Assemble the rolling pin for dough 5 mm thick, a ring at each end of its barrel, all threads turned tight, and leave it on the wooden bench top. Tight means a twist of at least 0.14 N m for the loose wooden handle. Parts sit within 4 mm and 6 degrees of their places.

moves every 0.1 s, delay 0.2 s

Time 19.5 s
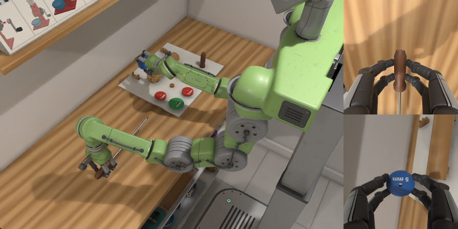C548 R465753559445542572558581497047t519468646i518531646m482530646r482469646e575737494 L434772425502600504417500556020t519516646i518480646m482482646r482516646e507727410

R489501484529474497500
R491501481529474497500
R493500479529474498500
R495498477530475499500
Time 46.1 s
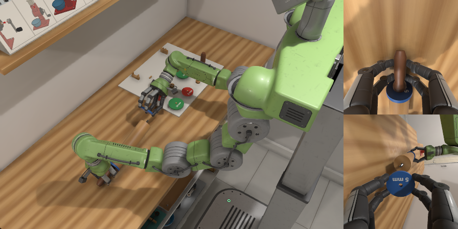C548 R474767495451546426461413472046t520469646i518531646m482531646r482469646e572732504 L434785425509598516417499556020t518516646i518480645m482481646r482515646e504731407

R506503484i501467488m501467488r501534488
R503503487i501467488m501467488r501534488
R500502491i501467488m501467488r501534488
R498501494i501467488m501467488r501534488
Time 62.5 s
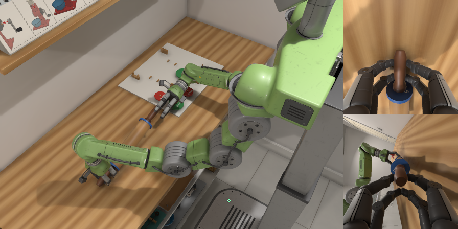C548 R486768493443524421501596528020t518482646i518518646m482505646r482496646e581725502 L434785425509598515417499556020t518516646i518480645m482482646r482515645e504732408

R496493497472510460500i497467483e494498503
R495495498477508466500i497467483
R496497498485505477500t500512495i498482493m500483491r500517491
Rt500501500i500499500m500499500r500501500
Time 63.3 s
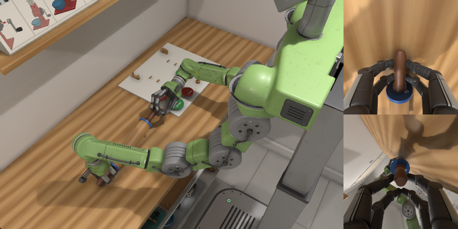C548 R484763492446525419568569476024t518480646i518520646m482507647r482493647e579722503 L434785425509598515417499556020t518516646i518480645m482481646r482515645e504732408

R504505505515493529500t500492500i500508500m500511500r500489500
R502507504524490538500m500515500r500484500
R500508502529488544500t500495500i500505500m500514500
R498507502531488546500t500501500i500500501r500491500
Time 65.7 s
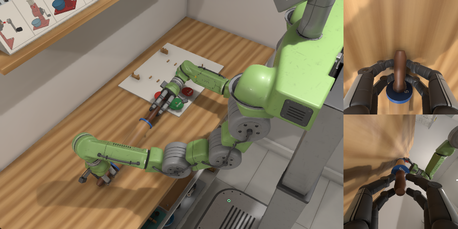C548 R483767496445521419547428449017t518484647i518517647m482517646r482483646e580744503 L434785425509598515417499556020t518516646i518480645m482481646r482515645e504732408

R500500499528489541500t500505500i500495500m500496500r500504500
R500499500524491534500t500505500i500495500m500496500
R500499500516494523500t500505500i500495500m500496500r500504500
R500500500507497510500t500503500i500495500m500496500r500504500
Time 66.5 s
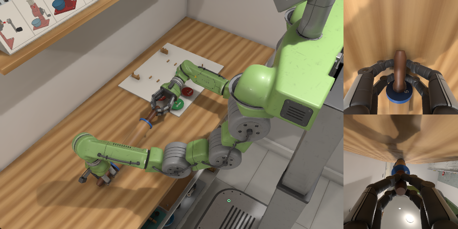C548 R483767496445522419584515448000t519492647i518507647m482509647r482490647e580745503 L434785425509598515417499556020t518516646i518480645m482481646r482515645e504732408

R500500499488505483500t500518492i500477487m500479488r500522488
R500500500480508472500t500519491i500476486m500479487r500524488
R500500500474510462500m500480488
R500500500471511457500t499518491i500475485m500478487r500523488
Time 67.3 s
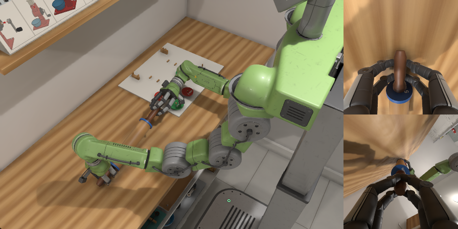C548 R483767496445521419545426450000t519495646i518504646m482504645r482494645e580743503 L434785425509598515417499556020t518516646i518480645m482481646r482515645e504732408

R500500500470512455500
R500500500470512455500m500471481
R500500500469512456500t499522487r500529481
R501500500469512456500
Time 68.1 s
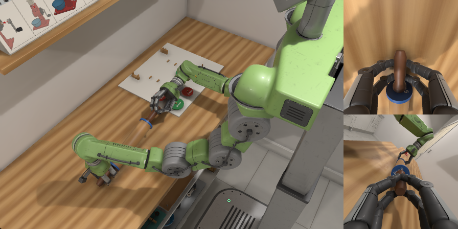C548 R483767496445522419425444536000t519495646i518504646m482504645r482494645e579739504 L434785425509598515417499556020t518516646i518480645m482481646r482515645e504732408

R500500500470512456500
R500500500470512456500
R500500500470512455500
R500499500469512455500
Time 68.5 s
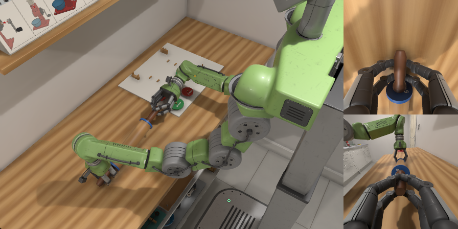C548 R482767496445521419422522559000t519495646i518504646m482504645r482494645e579736504 L434785425509598515417499556020t518516646i518480645m482481646r482515645e504732408

R500499500470512455500
R500499500470512455500
R500499499469512456500
R500499500470512456500
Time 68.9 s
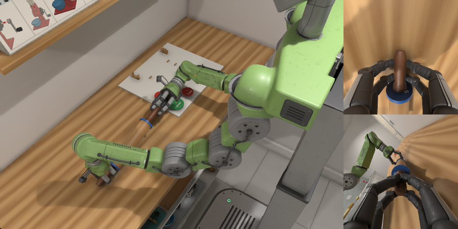C548 R482767496445522419472586542000t519495646i518504646m482504645r482494645e578732505 L434785425509598515417499556020t518516646i518480645m482481646r482515645e504732408

R500499500470512455500
R500500499472511459500
R501500500477509467500
R500499500485505478500t499519489i500472482m500475484r500526484
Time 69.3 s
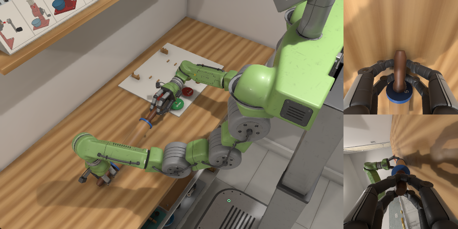C548 R482767496445522419539592498000t519495646i518504646m482504645r482494645e577727506 L434785425509598515417499556020t518516646i518480645m482481646r482515645e504732408

Rt499507495i500488492m500490493r500511493
Rt500492500i500507499m500508500r500493500
R500500500501500501500t500486500i500514500m500514501r500487501
R501500500505499507500t500488501i500515501m500514502r500487502
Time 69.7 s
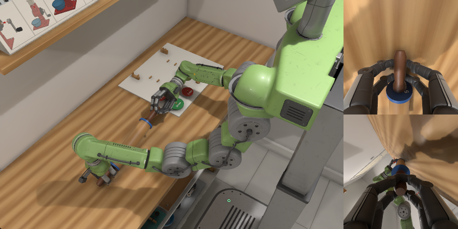C548 R482767496446522419561577479000t519494646i518505646m482505645r482494645e576725506 L434785425509598515417499556020t518516646i518480645m482481646r482515645e504732408

R501500500511496516500t500492501i500513501m500512502r500490502
R500500499518493527500i500505501m500505501r500496501
R500500499525490537500m500501500
R501501499529488542500i500499500
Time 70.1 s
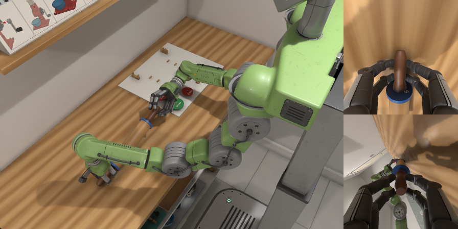C548 R482767496445522419547588492023t519481646i518520646m482519647r482481646e577727506 L434785425509598515417499556020t518516646i518480645m482481646r482515645e504732408

R500500500530488544500
R500499500530488545500
R500499500530488545500
R500500500530489545500
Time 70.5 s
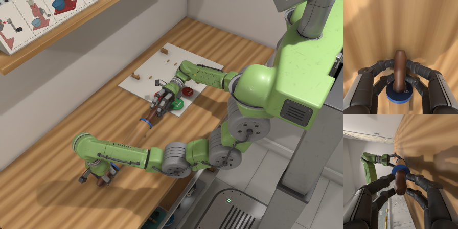C548 R483767496445522419484592536023t519481647i518520646m482520647r482481647e578732505 L434785425509598515417499556020t518516646i518480645m482481646r482515645e504732408

R500501499530489544500
R500500499531488544500
R500500500531488544500
R500500500530488545500
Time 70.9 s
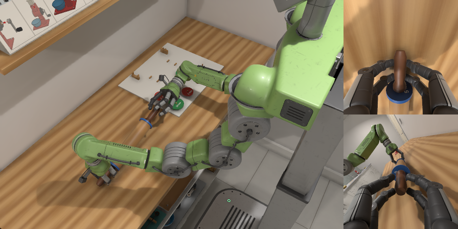C548 R483767496445522419428537559023t519481647i518520646m482520647r482481647e579736504 L434785425509598515417499556020t518516646i518480645m482481646r482515645e504732408

R500500499530488545500
R500500499530488544500
R500500500530488544500
R500500500530488544500
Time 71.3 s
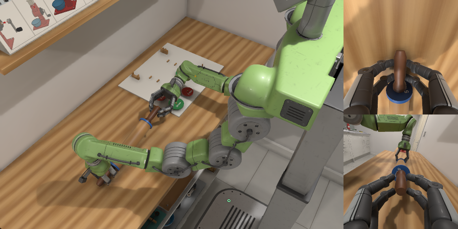C548 R483767496445521419420457543023t519481647i518520646m482520647r482481647e579740504 L434785425509598515417499556020t518516646i518480645m482481646r482515645e504732408

R500500500531488545500
R500500499531488545500
R500500499530489544500
R500499500530489544500
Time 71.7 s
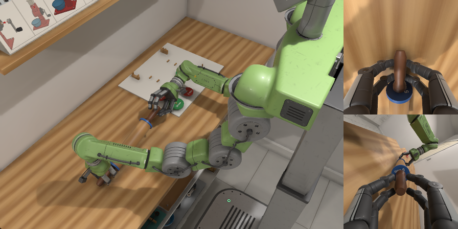C548 R483767496445522419466406498023t519481647i518520646m482520647r482481647e580742504 L434785425509598515417499556020t518516646i518480645m482481646r482515645e504732408

R500499500531488545500
R500500499531488545500t500505500i500495500m500495500r500505500
R500500499530488544500
R500500500530488544500t500505500m500495500r500505500
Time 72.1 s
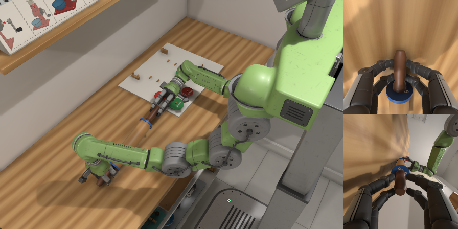C548 R483767496445522419534417455023t519481647i518520646m482519647r482481647e580744503 L434785425509598515417499556020t518516646i518480645m482481646r482515645e504732408

R500500500531488545500t500505500i500495500m500495500r500505500
R500500500528489541500t500505500i500495500m500495500r500505500
R500500499522491533500t500505500i500495500m500495500r500505500
R500500499515495522500t500505500i500495500m500495500r500505500
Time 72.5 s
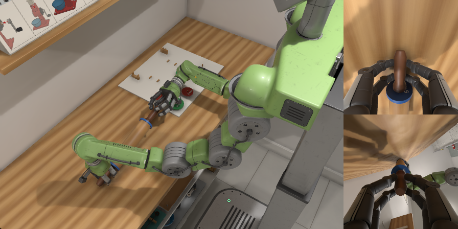C548 R483767496445522419579483442011t519487647i518514647m482513647r482487647e580745503 L434785425509598515417499556020t518516646i518480645m482481646r482515645e504732408

R500500500507498510500t500505500i500495500m500495500r500505500
Rt500505500i500495500m500495500r500506500
Rt500502500i500497500m500499500r500502500
Rt500508496i500488494m500487494r500514493
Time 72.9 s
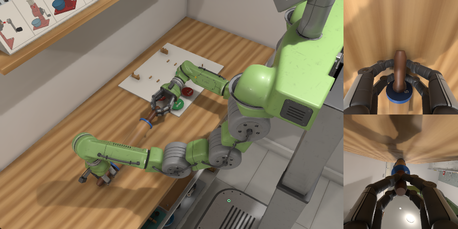C548 R483767496445521419584515447000t519493647i518509647m482509647r482491647e580746503 L434785425509598515417499556020t518516646i518480645m482481646r482515645e504732408

R500500499496502494500t499518490i500474485m500473485r500527484
R500500499489504483500t499524486i500466478m500465478r500535477
R500500500481507471500m500468479
R500500500474510462500r500532479
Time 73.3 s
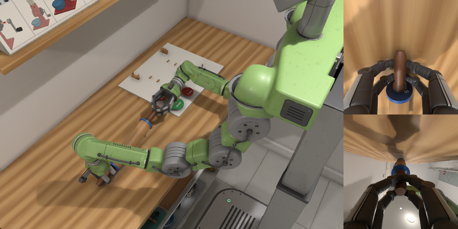C548 R483767496445521419583507445000t519496646i518506646m482505646r482495646e580745503 L434785425509598516417499556020t518516646i518480645m482481646r482515645e504732408

R500500500471512457500
R500500500469512455500
R500500500469512455500
R500500500470512456500
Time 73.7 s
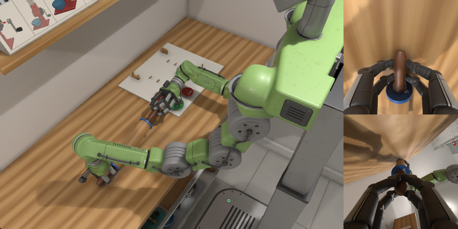C548 R482767496445522419558441444000t519496646i518506646m482505646r482495646e580744503 L434785425509598515417499556020t518516646i518480645m482481646r482515645e504732408

R500500499470512456500
R500500499469511455500
R500500500469511455500
R500500500470512455500
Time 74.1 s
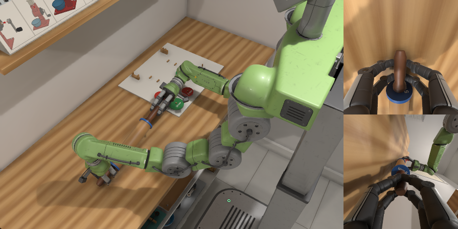C548 R482767496445522419495403478000t519496646i518506646m482505646r482495646e580743503 L434785425509598515417499556020t518516646i518480645m482481646r482515645e504732408

R500499500470512455500
R500499499470512456500
R500500500469512456500
R500500500469512456500
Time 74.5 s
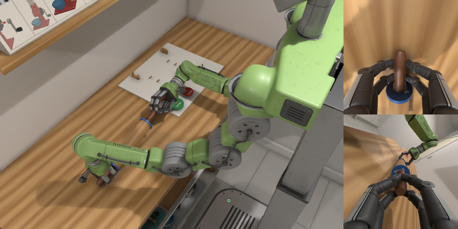C548 R482767496445522419434429525000t519496646i518506646m482505646r482495646e579740504 L434785425509598515417499556020t518516646i518480645m482481646r482515645e504732408

R500500500470512455500
R501500499470512455500
R500499499469512455500
R500499500469512455500
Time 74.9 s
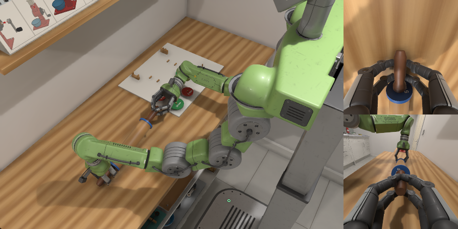C548 R482767496445522419418502557000t519496646i518506646m482505646r482495646e579738504 L434785425509598515417499556020t518516646i518480645m482481646r482515645e504732408

R500500500470512456500
R500500500470512456500
R500499500469512455500
R500499500469512455500
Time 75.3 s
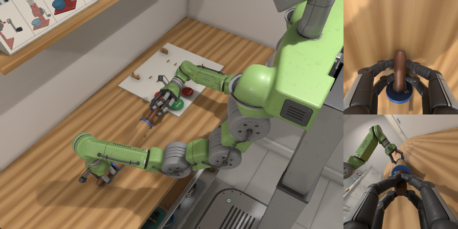C548 R482767496445521419455574550000t519496646i518506646m482505646r482495646e578734504 L434785425509598515417499556020t518516646i518480645m482481646r482515645e504732408

R500500500470512455500
R500500500470511456500
R500500499472511460500
R500499500477509466500
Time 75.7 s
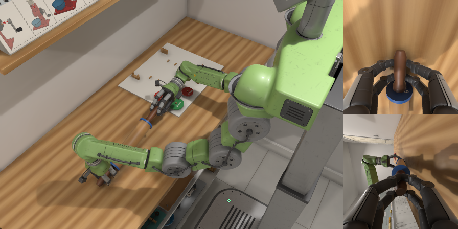C548 R482767496445522419523597510000t519496646i518506646m482505646r482495646e577730505 L434785425509598515417499556020t518516646i518480645m482481646r482515645e504732408

R501499500485506477500t499519488i500471482m500472482r500528482
R500500500t499506495i500487492m500488492r500512492
Rt499490500i500506499m500507499r500493499
R500500500501499501500t499485501i500513501m500514501r500486501
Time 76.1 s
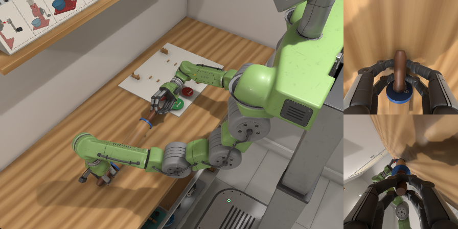C548 R482767496445522419561577479000t519496646i518506646m482505646r482495646e577727505 L434785425509598515417499556020t518516646i518480645m482481646r482515645e504732408

R501499500505498507500
R501500500511496516500t500491501i500512502m500512502r500489502
R500500499518493527500t500497500i500505500m500505500r500495500
R500500499525490537500i500501500m500501500r500498500
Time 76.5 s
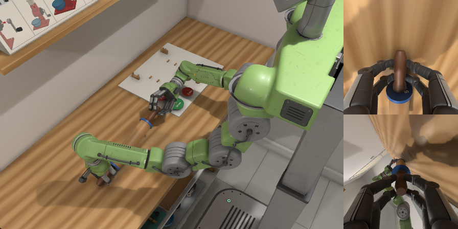C548 R482767496445522419555582485019t518482647i518517646m482517646r482483646e577728505 L434785425509598515417499556020t518516646i518480645m482481646r482515645e504732408

R500500499529488543500t500501500
R500500500530488544500
R500500500530489544500r500501500
R500500499530489545500
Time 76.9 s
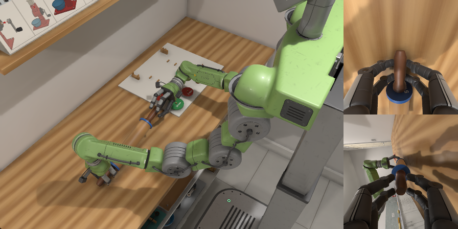C548 R482767496445521419501597525023t518481646i518519647m482519646r482480647e578732505 L434785425509598515417499556020t518516646i518480645m482481646r482515645e504732408

R500500499531488545500
R500500500531488545500
R500500500530488544500
R500500499530488544500
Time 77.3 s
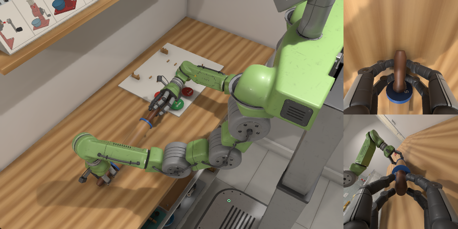C548 R482767496445522419438555557022t518481647i518519647m482519646r482481647e579736504 L434785425509598515417499556020t518516646i518480645m482481646r482515645e504732408

R500500499530488544500
R500500500531488545500
R500499500531488545500
R500500499530488544500
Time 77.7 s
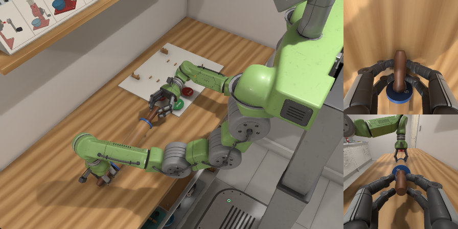C548 R482767496445521419417477550022t518481647i518519647m482519646r482481647e579739504 L434785425509598515417499556020t518516646i518480645m482481646r482515645e504732408

R499500499530488544500
R500500500530488545500
R500500500530488545500
R500499500530489544500
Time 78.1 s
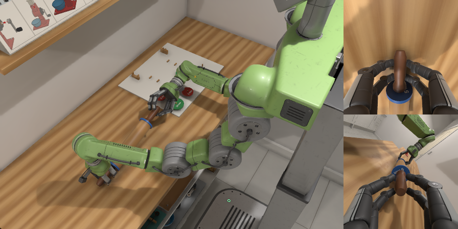C548 R482767496445522419450414511022t518481647i518519647m482519646r482481647e580742504 L434785425509598515417499556020t518516646i518480645m482481646r482515645e504732408

R500500499530489544500
R500500499531488545500
R500500499531488545500t500505500i500495500m500496500r500505500
R500500500530488544500
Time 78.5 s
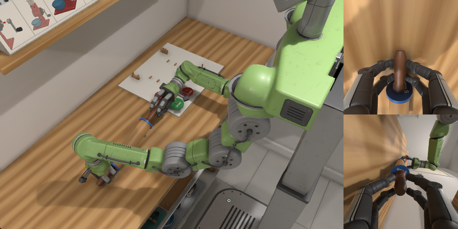C548 R482767496445521419517408464022t518481647i518519647m482519646r482481647e580744503 L434785425509598515417499556020t518516646i518480645m482481646r482515645e504732408

R500500500530488544500t500505500i500495500m500495500r500505500
R500499500531489545500t500505500i500495500m500495500r500505500
R500500499528490541500t500505500i500495500m500495500r500505500
R500500499523491533500t500505500i500495500m500495500r500505500
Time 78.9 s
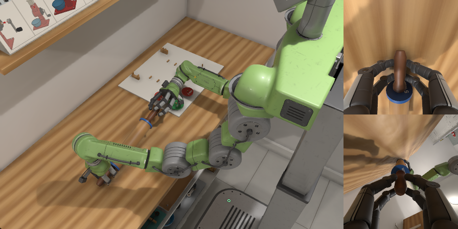C548 R482767496446521419573464442012t518486647i518514647m482515646r482486647e580745503 L434785425509598515417499556020t518516646i518480645m482481646r482515645e504732408

R500500499515494522500t500505500i500495500m500495500r500505500
R500500500507498510500t500505500i500495500m500495500r500505500
Rt500504500i500494500m500495500r500505500
Rt500501499i500498499m500498499r500502499
